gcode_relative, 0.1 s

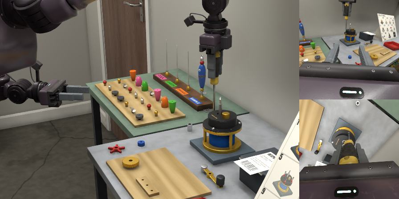R 521 -415 232, -1 0 -100, 99 16 -1, 33. L 297 -77 159, 50 -87 1, -87 -50 0, 49. Base. Camera -629 -1207 693, 69 63 -36, 67 -75 -4

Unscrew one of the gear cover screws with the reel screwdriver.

T1 G91 G1 X-0.1 Y0.3 Z0.5 A0.0 B0.0 C0.0 S0.0
